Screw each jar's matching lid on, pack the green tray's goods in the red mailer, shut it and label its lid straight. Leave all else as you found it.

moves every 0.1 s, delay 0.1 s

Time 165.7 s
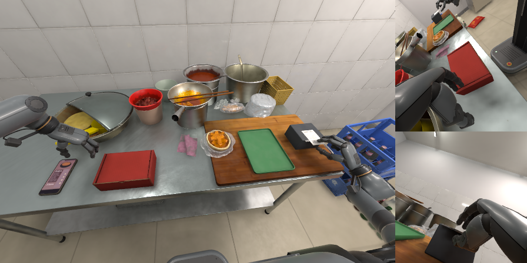C546 R639629361451540578494410542024t517526624i525567625m506567624r487540567e614594258 L385617337475597493408474472066t517495624i527412625m506412625r487460567e376548251 E492546

hold
R500500500
hold
Rt500503500i500497500m500498500
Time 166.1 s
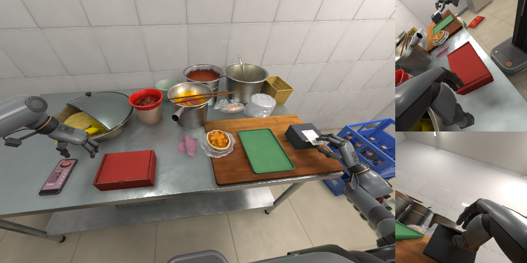C546 R639629363451540578494410542024t517526624i525567625m506567624r487540567e613594261 L385617337475597493408474472066t517495624i527412625m506412625r487460567e376548251 E492546

Rt500505500i500495500m500495500
Rt500505500i500495500
Rt500505500i500495500m500495500
Rt500505500i500495500m500495500
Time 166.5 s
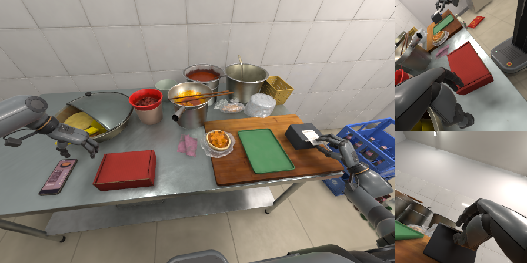C546 R639629363452540578494410543015t517531624i525562625m506563624r487540567e613594261 L385617337475597493408474472066t517495624i527412625m506412625r487460567e376548251 E492546

Rt500505500i500495500m500495500
Rt500505500i499495500m500495500
Rt500505500i499494500m500495500
Rt500505500i499494500m500500499
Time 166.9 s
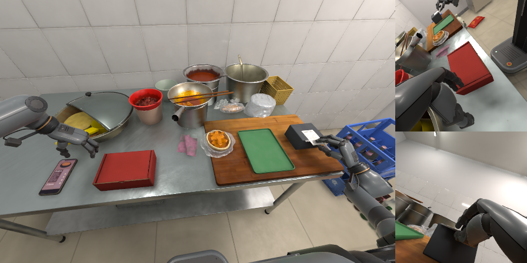C546 R639629363452540578494410542004t517537624i524557625m506558625r487540567e613594261 L385617337475597493408474472066t517495624i527412625m506412625r487460567e376548251 E492546

Rt500502499i500499499m500498499
Rt500507497i500497498m500496498r500500499
Rt501512495i500495497m500493497r500500497
Rt502514494i499492497m500491496
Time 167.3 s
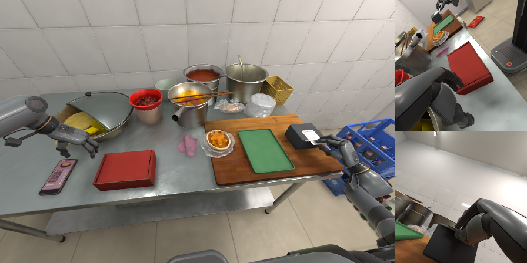C546 R639629363451540578494410542000t517540623i524554624m506557625r487540566e613594261 L385617337475597493408474472066t517495624i527412625m506412625r487460567e376548251 E492546

Rt502512495r500500497
Rt502511496r500500497
Rr500500497
Rr500500497
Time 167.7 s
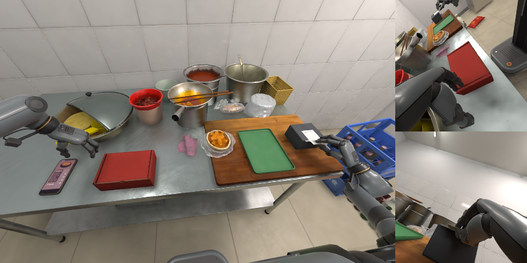C546 R639628363451539578494409542000t517541622i524554624m506556624r487540562e613594261 L385617337475597493408474472066t517495624i527412625m506412625r487460567e376548251 E492546

Rr500500497
hold
Rr500501498
hold
hold
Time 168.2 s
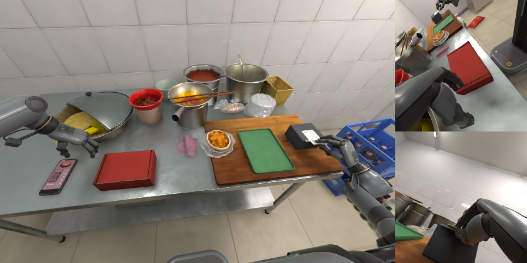C546 R639628363451539578494409542000t517541622i524554624m506556624r487541558e613594261 L385617337475597493408474472066t517495624i527412625m506412625r487460567e376548251 E492546

Rr500501499
Re506493497
R500502500e510487497
Re510485499
Re509486501
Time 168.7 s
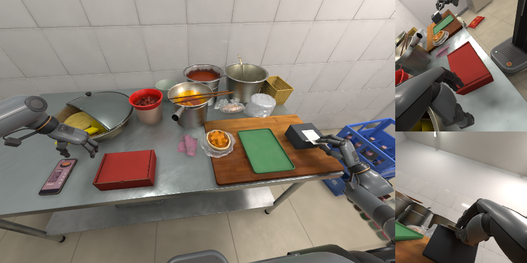C546 R639628363452539578494409542000t517541622i524554624m506556624r487542557e616591260 L385617337475597493408474472066t517495624i527412625m506412625r487460567e376548251 E492546

Re508485503
R499502500e507485504
Re507485505
Re506486507
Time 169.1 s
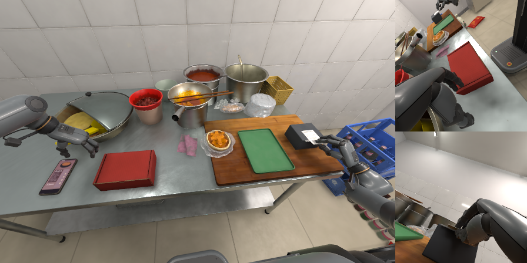C546 R639628363452539578494409542000t517541622i524554624m506556624r487542557e619585262 L385617337475597493408474472066t517495624i527412625m506412625r487460567e376548251 E492546

Re506486509
Re505486510
Re503487510
Re502488511
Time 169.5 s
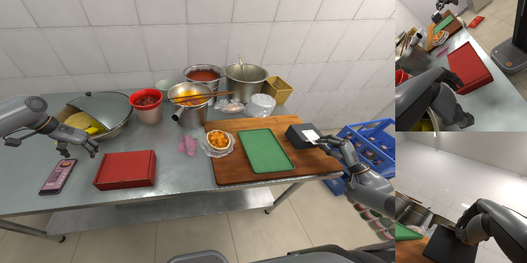C546 R639628363452539578494409542000t517541622i524554624m506556624r487542557e621579265 L385617337475597493408474472066t517495624i527412625m506412625r487460567e376548251 E492546

Re501489512
Re501490512
Re500491513
Re499492513
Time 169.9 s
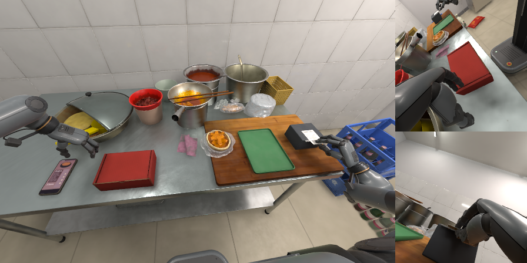C546 R639628363452539578494409542000t517541622i524554624m506556624r487542557e622574270 L385617337475597493408474472066t517495624i527412625m506412625r487460567e376548251 E492546

Re498493513
Re498494514
Re497494515
Re496495514
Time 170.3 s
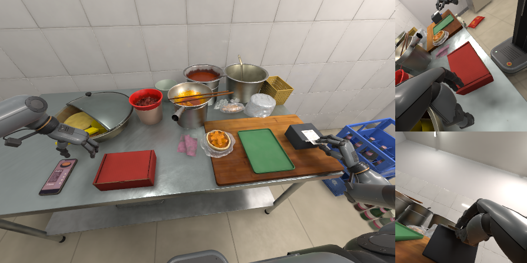C546 R639628363452539578494409542000t517541622i524554624m506556624r487542557e621571275 L385617337475597493408474472066t517495624i527412625m506412625r487460567e376548251 E492546

R499498500
R499492501500500500500
R500481498e507477499
R500470493
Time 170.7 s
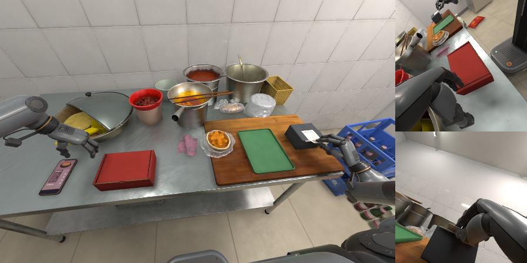C546 R639626363452539578494409542000t517541622i524554624m506554624r487542557e620568278 L385617337475597493408474472066t517495624i527412625m506412625r487460567e376548251 E492546

R496464489499501500500i499492496r500501499
R488462487499501501500t502509497i499493497m500496498
R470470488498502502500t502510497i499492497m500495498
R449484492497503503500t502511496
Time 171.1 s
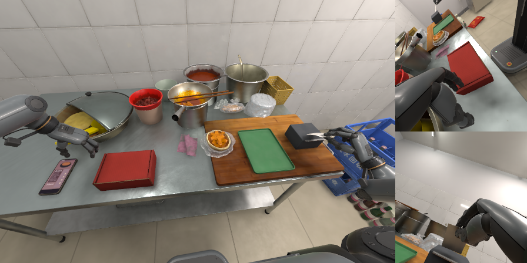C546 R636611358453540579496410543000t517541622i524553624m506554623r486543556e625549273 L385616337475597493408474472066t517495624i527412625m506412625r487460567e376548251 E492546

R435494495496504504500
R429498497496505505500
R429500496496505505500
R429500496496504505500
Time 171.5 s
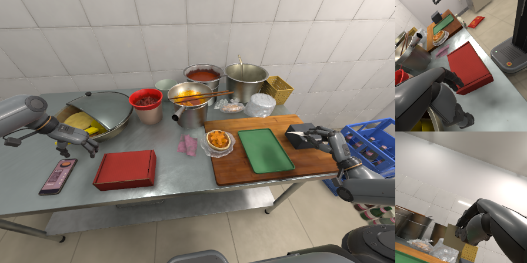C546 R608608356457542580505413548000t517542623i524553624m506554624r486543556e626535264 L385617337475597493408474472066t517495624i527412625m506412625r487460567e376548251 E492546

R430500496496504505500
R430500496495504505500
R430499496495505504500
R431499496496505504500e497514523
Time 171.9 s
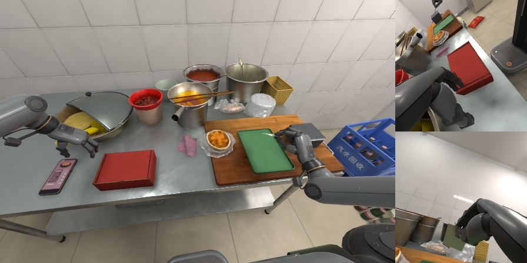C546 R578608354460544580514417553000t517542623i524553624m506554624r486543556e625534265 L385617337475597493408474472066t517495624i527412625m506412625r487460567e376548251 E492546

R430500496496505504500
R431499497495505504500
R431500497495505505500e480525550
R431499496496504505500e470526560
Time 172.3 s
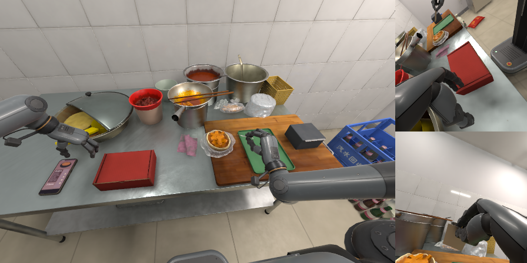C546 R548608352464547580524422557000t517542623i524553624m506554624r486543556e623542277 L385617337475597493408474472066t517495624i527412625m506412625r487460567e376548251 E492546

R431501494498504503500e461533559
R431504491e457540550
R432504488501502501500e451544542
R432505485503501501500e445546534
